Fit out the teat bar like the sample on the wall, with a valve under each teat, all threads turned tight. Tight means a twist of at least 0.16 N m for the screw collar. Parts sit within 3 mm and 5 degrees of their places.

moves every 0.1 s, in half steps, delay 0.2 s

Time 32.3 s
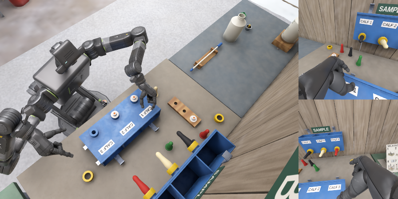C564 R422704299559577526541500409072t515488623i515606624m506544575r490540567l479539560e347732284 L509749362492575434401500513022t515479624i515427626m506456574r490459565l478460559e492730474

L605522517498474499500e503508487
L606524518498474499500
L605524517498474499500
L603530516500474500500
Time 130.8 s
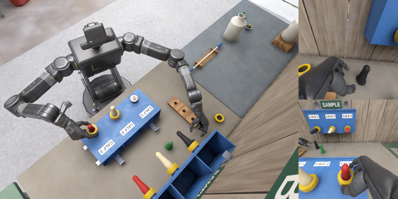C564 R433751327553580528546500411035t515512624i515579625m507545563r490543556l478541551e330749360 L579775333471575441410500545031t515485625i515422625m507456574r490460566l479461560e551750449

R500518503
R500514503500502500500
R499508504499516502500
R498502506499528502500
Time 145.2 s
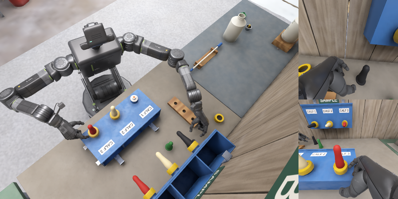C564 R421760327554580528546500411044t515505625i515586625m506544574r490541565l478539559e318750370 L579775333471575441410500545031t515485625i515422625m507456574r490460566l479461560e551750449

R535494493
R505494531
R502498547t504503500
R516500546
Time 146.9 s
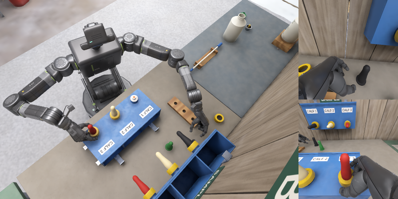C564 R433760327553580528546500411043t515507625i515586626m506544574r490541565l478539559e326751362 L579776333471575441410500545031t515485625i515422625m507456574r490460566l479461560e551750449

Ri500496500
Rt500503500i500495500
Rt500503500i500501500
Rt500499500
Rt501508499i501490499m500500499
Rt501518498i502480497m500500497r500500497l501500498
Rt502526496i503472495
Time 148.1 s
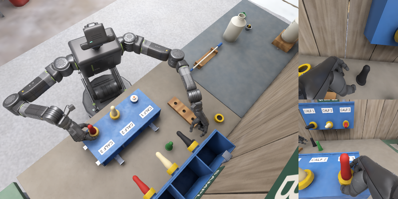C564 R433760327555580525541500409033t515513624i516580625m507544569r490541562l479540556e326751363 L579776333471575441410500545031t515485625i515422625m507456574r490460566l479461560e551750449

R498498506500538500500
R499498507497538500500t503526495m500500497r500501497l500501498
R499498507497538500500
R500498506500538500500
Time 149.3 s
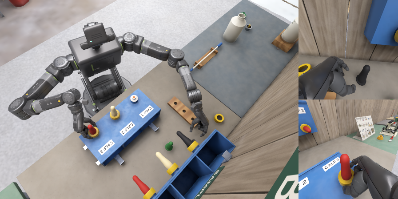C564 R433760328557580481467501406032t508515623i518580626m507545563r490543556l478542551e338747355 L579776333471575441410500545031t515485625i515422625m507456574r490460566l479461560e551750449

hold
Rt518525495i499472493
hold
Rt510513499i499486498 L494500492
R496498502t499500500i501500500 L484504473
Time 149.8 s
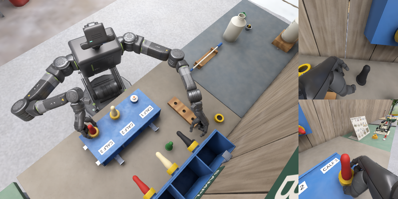C564 R433760328556580477461501408032t507515623i519580626m507545563r490543556l478542550e342747353 L580776333471575441410500545031t515485625i515422625m507456574r490460566l479461560e551750449

R497496500t499499500i500501500 L473510455
R499496502t500499500i500502500 L469514447
R496490502t501499500i500502500 L473516452
R489482506t501498500i500503500 L481514464
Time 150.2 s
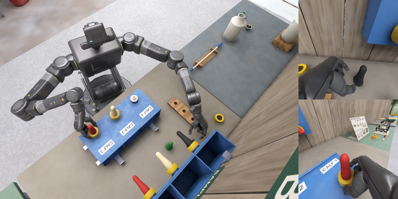C564 R433760328555580476460501409035t507513623i519581626m507545563r490543556l478542550e342747353 L577777328470575441411500545031t515485625i515422625m507456574r490460566l479461560e549750444

R475466510t504490501i499508500m500499504r500499504l500499503 L487512478
R456448517498500499500t506490501i497507500m500499506 L492510491
R438430523498498499500t506493501i497505499m500500506r500498507l501498506 L495508496
R425420525500498497500t504498500m500500506l500499503 L497502500
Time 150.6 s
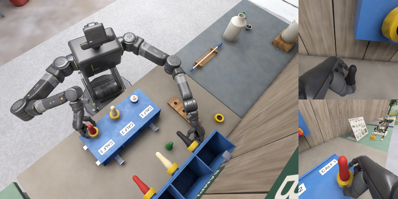C564 R430757328555580475458500409040t508509623i519585626m507545563r490542556l478542551e341745353 L573780320470575442411499545031t515485625i515422625m507456574r490460566l479461560e545751437

R418414524498498496500m500500505r500500504
R414416523498498496500t502501500i499500500m500499504r500500502l500500502e438478550
R415418521i499500500r500500502
R421424521500498497500m500500501
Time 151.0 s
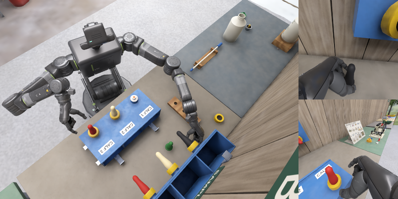C564 R417742332557578475459500409049t514503624i516590625m507544572r490541563l478540556e330741360 L573782319471575441410500545031t515485625i515422625m507456574r490460566l479461560e544752436

R435438517r500500502l500500502
R451454513498498499500m500500501
R471472509l501500501
R488486505
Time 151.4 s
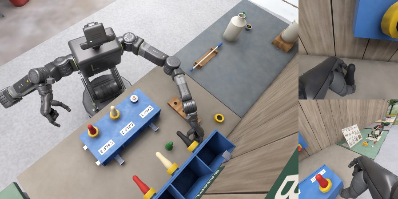C564 R401728336559577475460501408049t515503624i515590625m507544574r490541565l478540558e320739368 L573781320471575441410500545031t515485625i515422625m507456574r490460566l479461560e544752436

Rl501499501
hold
hold
hold
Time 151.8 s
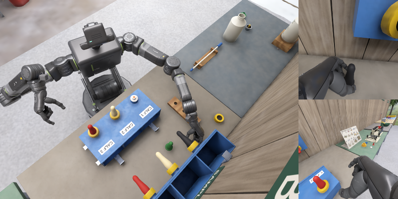C564 R397724337559577475461500408048t515503624i515590625m507543574r490541566l479539559e319739370 L573782319471575441410500545031t515485625i515422625m507456574r490460566l479461560e544752436

hold
R503498503
hold
L502498504
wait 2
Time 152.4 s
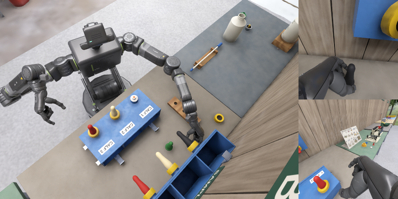C564 R397724337559577475461500408048t515503624i515590625m507543574r490541566l479539560e319739370 L573782319471575441410500545031t515485625i515422625m507456574r490460566l479461560e544752436

hold
L499500502t500496500i500503500
L500502503t500494500i500505500
L500502503i500505500
Lt500494500i500505500
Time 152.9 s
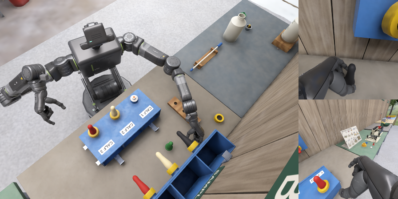C564 R397724337559577475461500408048t515503624i515590625m507543574r490541566l479539560e319739370 L573782320471575441410500545029t515483625i515423626m507456574r490460566l479461560e544752436

Lt500494500i500505500
L500498503t500494500i500505500
Lt500494500i500506500
Lt500494499i500506500
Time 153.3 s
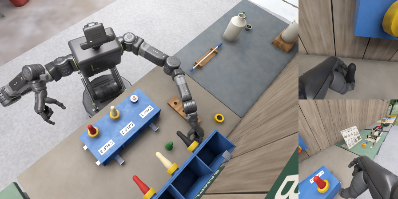C564 R397724337559577475461500408048t515503624i515590625m507543574r490541566l479539560e319739370 L573782320471575441410500545019t515476625i515429626m507456574r490460566l479461560e544752436

Lt500497499i500502499
Lt500493498i501506498m500500499r500499499l500500499
Lt500490497i501509497m500500497r500500497l501500497
Li501509498
Lm500500497r500500497
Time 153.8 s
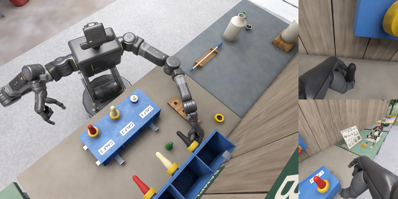C564 R397724337559577475461500408048t515503624i515590625m507543574r490541566l479539560e319739370 L573782320471575441410500545015t515474625i515432625m507456574r490460566l479461559e544752436

L497494503t501492498m500500497r500500497l501500498
L493474508500502500500m500500497l500500498
L486450517m500500497r500500497l500500498
L467432535500506500500m500500497r500500497l500500498
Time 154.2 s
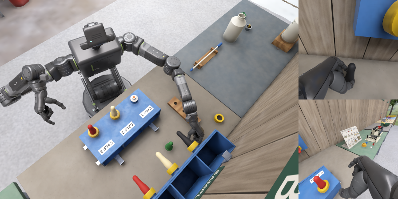C564 R397724337559577475461500408048t515503624i515590625m507543574r490541566l479539560e319739370 L573782320471575441410500545013t515472624i515433625m507456570r490460562l479461556e544752436

L447428555500508500500
L435432568500510500500m500500497r500499498l500499498
L428436573500512500500
R500498503 L424444575500514500500m500500497r499499498l500499498
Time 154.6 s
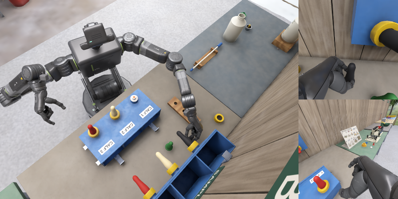C564 R397724337559577475461500408048t515503624i515590625m507543574r490541566l479539560e319739370 L567771325469576443412500548012t515472624i515433625m507456566r491460559l479461554e549748443

L422448578500516500500
L422450578502516501500
L420454579502516501500m500499499r500498499l500499499e512480556
L419456578500518503500
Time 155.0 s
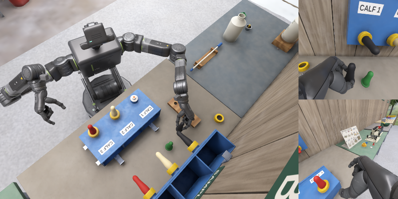C564 R397724337559577475461500408048t515503624i515590625m507543574r490541566l479539560e319739370 L552760340465576445416501555012t515471624i515434625m507456563r490459557l478459552e554744457

L419458581499518502500
L419460581500518500500
L419462581502516501500
L418464579502516501500
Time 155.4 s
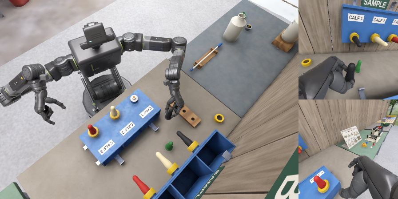C564 R397724337559577475461500408048t515503624i515590625m507543574r490541566l479539560e319739370 L536752355458575449423500563012t515471624i515434625m507455562r490458556l478458551e556741469

L416466581502516501500
L415468582500514500500e500484537
L418472582500514500500e498482536
L423482576502512501500e499488531
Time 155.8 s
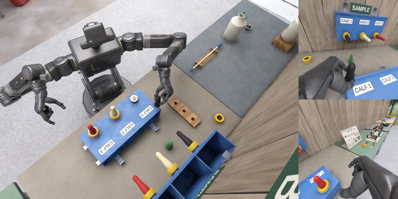C564 R397724337559577475461500408048t515503624i515590625m507543574r490541566l479539560e319739370 L519745371454576454430500571012t515471624i515434625m507455562r490457556l478458551e557739477

L430488569502510501500e499490523
L447496552
L464504535502504501500
L483506517
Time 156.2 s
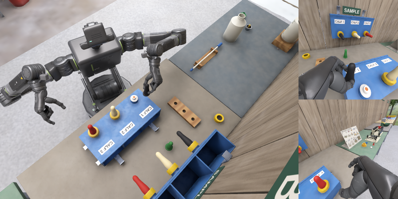C564 R397724337559577475461500408048t515503624i515590625m507543574r490541566l479539560e319739370 L504741386450575457435500576012t515471624i515434625m507455562r490457556l478458551e556736483

L493506508500502500500
hold
L499500504500502500500
L499498502
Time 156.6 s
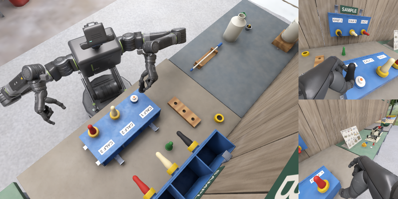C564 R397724337559577475461500408048t515503624i515590625m507543574r490541566l479539560e319739370 L499743390449576458436500577012t515471624i515434625m507455562r490457556l478458551e556736485

hold
hold
hold
L490500494
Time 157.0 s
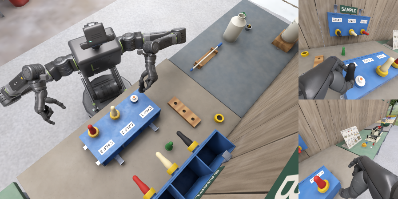C564 R397724337559577475461500408048t515503624i515590625m507543574r490541566l479539560e319739370 L499743391449576459437500577012t515471624i515434625m507455562r490457556l478458551e556737485

L475500483498500499500
L461502471497498497500
L455502466
L457504468496500499500
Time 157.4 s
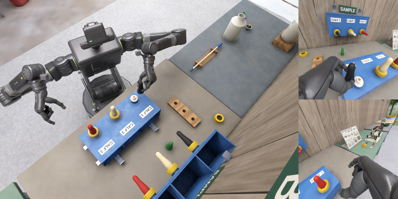C564 R397724337559577475461500408048t515503624i515590625m507543574r490541566l479539560e319739370 L496743388449576458437500577012t515471624i515434625m507455562r490457556l478458551e556736482

L466504473
L479506484
L490508494
L496510499
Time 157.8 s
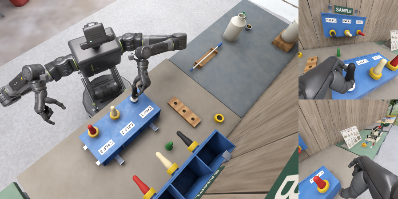C564 R397724337559577475461500408048t515503624i515590625m507543574r490541566l479539560e319739370 L488744381450575457437502577012t515471624i515434625m507455562r490457556l478458551e555733470

L499512502
L500516503
L500520503e500502506
L500522503e502504507
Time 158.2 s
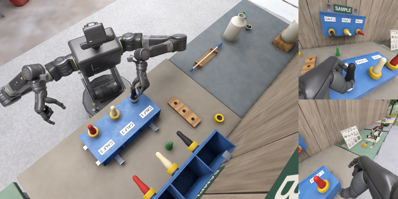C564 R397724337559577475461500408048t515503624i515590625m507543574r490541566l479539560e319739370 L487747381450575457437502577012t515471624i515434625m507455562r490457556l478458551e555734468

L500520503
L500518503
hold
hold
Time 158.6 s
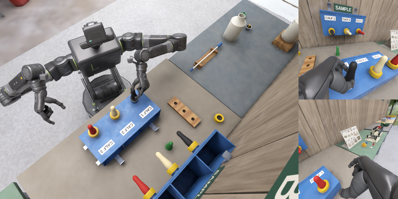C564 R397724337559577475461500408048t515503624i515590625m507543574r490541566l479539560e319739370 L487749381450574456436503577013t518472624i515433625m507455562r490457556l478458551e555735469

hold
hold
Lt500496499i501505499
Lt500499500i500501500
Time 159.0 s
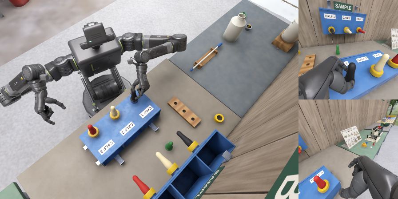C564 R397724337559577475461500408048t515503624i515590625m507543574r490541566l479539560e319739370 L487751381450575457436502577014t516473624i515432625m507455562r490457556l478458551e555735469

L500496503t500501500i500499500
L500494503t500501500i500499500
L506488505500498500500t500502500i500498500
L516482509500496500500t500503500i500498500
L541474514500492500500t500509500i500492500m500501504r500500503l500501503
L565472517500490500500t499514500i500487500m500502507r500501504
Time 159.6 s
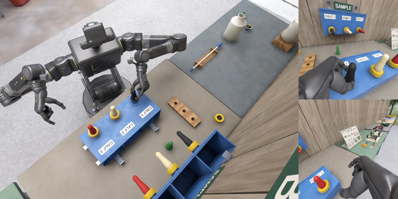C564 R397724337559577475461500408048t515503624i515590625m507543574r490541566l479539560e319739370 L487751381450575457436502577018t516475624i515430625m507455562r490457556l478458551e555735469

L592478514500486500500t499517500i500483500m499501509r500502507l501502506
L607490511501482498500t499515500i500486500
L612502505501478498500t500509500m500500505r500500504l500500503
L612508502501476498500m500500503r500500502l500500502
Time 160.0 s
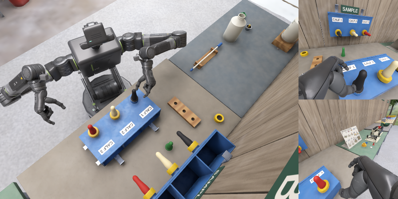C564 R397724337559577475461500408048t515503624i515590625m507543574r490541566l479539560e319739370 L499746383453575453431502572036t515488624i515417626m507457569r490459560l478460554e556736479

L610512498501474498500r500500502l500500502
L610516498501472498500
L610520495500472500500r500500502e496506526
L609522494500470500500
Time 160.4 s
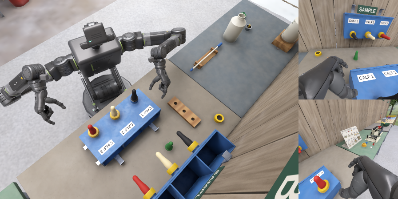C564 R397724337559577475461500408048t515503624i515590625m507543574r490541566l479539560e319739370 L519747384460576448422502563049t515497624i515409626m506457574r490459564l478460558e556741489

L607522495501470498500
L606524494503468500500
L607526493503468500500
L604526490501468498500
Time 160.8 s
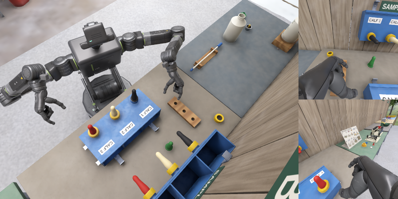C564 R397724337559577475461500408048t515503624i515590625m507543574r490541566l479539560e319739370 L545752382473577442410501544049t515497624i515409626m506457574r490459566l478461559e556742493

L604528490501470498500
L606528488500470500500
L607530490500470500500
L606530488500470500500
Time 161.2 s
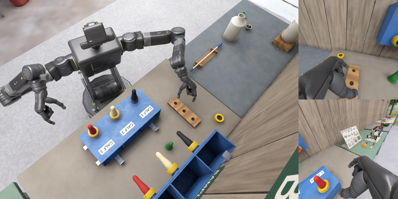C564 R397724337559577475461500408048t515503624i515590625m507543574r490541566l479539560e319739370 L567758380486578439403501524049t515497624i515409626m506457574r490459566l478461559e556744492

L604532490501472498500
L604530487501474498500e503500457
L604532487500476500500e501498459
L604530487500478500500
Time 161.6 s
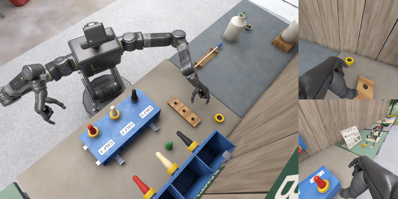C564 R397724337559577475461500408048t515503624i515590625m507543574r490541566l479539560e319739370 L589765378498578437400500504049t515497624i515409626m506457574r490459566l478461559e557746486

L597530489500480500500
L587526488501484498500
L566520491500488500500
L545512494
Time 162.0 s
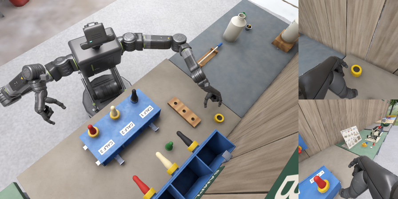C564 R397724337559577475461500408048t515503624i515590625m507543574r490541566l479539560e319739370 L610771376507579438401500489049t515497624i515409626m506457574r490459566l478461559e557746477

L521504497498496499500
hold
hold
hold
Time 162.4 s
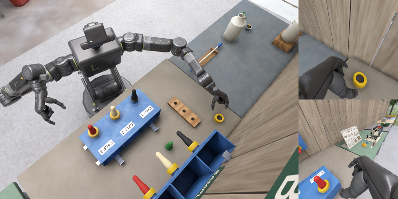C564 R398724337559577475461500408048t515503624i515590625m507543574r490541566l479539560e319739370 L621775374510579439401500483049t515497624i515409626m506457574r490459566l478461559e557747471

L499498502
hold
hold
L497498500
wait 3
L500510484
L503524466
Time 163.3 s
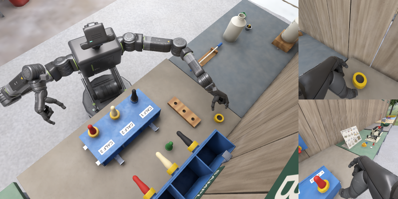C564 R397724337559577475461500408048t515503624i515590625m507543574r490541566l479539560e319739370 L621775374511578439401500483049t515497624i515409626m506457574r490459566l478461559e557747471

L504538453502502501500
L504538456
L503534466
L501526477
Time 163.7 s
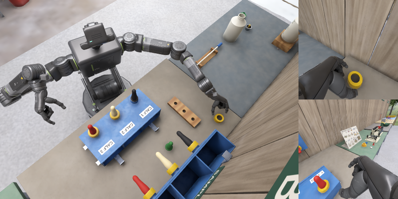C564 R397724337559577475461500408048t515503624i515590625m507543574r490541566l479539560e319739370 L622781367509579439401499484049t515497624i515409626m506457574r490459566l478461559e556749464

L501518487
L500512494
L500506500
hold
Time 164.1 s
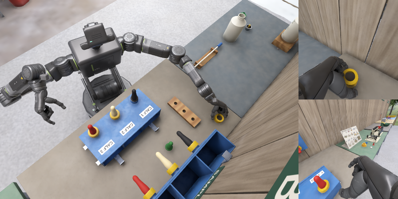C564 R397724337559577475461500408048t515503624i515590625m507543574r490541566l479539560e319739370 L622786362510579439401500484049t515497624i515409626m506457574r490459566l478461559e554751458

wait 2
Lt500495500i500504500
L497500503
Li500504500
Lt500496500i500504500
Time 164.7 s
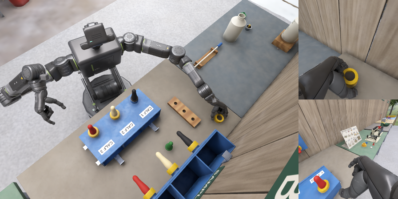C564 R397724337559577475461500408048t515503624i515590625m507543574r490541566l479539560e319739370 L622787362510579439401500484046t515495624i515411626m506457574r490459566l478461559e554752457

Lt500496500i500504500
Lt500496500i500504500
Lt500496500i500504500
Lt500497500i500505500
Lt500497500
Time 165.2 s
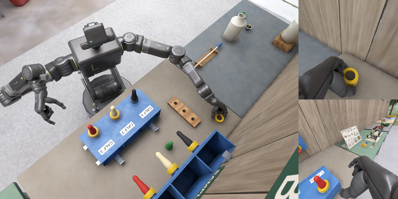C564 R397724337559577475461500408048t515503624i515590625m507543574r490541566l479539560e319739370 L622788363510579439401500484038t515490624i515417626m506457574r490459566l478461559e554752458

Lr500500499
Lt500490499i501510499m500500498r500500497l501500498
Lt501484498i502516498m500500497
Lt501483498i502516498m500500497r500500497l501500497
L497492500t501481497i502519497m500500497r500500497
L490474502500502500500m500500497r500500497l500500498
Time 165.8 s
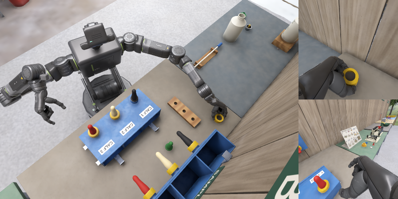C564 R397724337559577475461500408048t515503624i515590625m507543574r490541566l479539560e319739370 L622788363510579439401500484034t515487624i515420625m506457572r490459564l479461557e554752458

L476450506500506500500m500500497r500500497l500500498
L451432513500514500500m500500497r500500497l500500498
L425428519500520500500
L407430522500524500500m500500497r500499497l500499498
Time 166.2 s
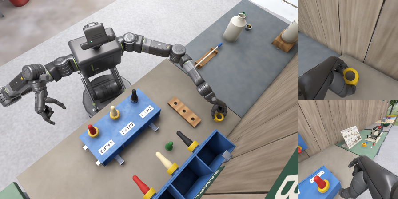C564 R398724337559577475461500408048t515503624i515590625m507543574r490541566l479539560e319739370 L619782363508579439401500486033t515486624i515420625m506456568r490459560l479460555e555750459

L399436521500526500500
L395440520500530500500m500500497l500499498
L394444522500534500500
L392444523502536501500t502482498m500499498r499499499l500499499
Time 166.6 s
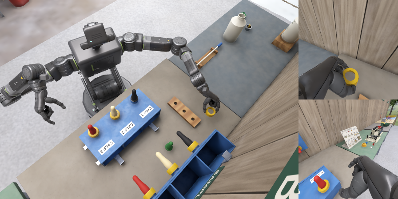C564 R397724337559577475461500408048t515503624i515590625m507543574r490541566l479539560e319739370 L601769367499579439400500503033t515486624i515420625m506456565r490459557l479460552e557746472

L392446523502536501500
L391448522502538501500
L391452522500540500500e498486533
L392452520499540502500
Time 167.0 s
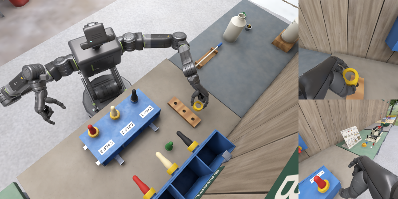C564 R397724337559577475461500408048t515503624i515590625m507543574r490541566l479539560e319739370 L579758371484579441403500526034t515486624i515420625m506456563r490458556l478459551e557744481

L392452520499540502500
L391454522502540501500
L391454522502540501500
L389454520502538501500
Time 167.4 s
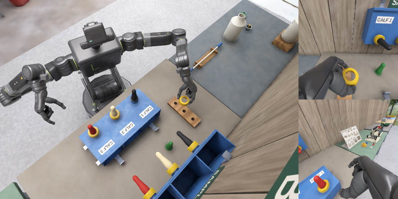C564 R397724337559577475461500408048t515503624i515590625m507543574r490541566l479539560e319739370 L557749375469579447414500551034t515486625i515420625m506455563r490458556l478458551e557742486

L389454520499536502500
L387454521500536500500
L388456522500534500500e499480480
L389458520500532500500e499476480
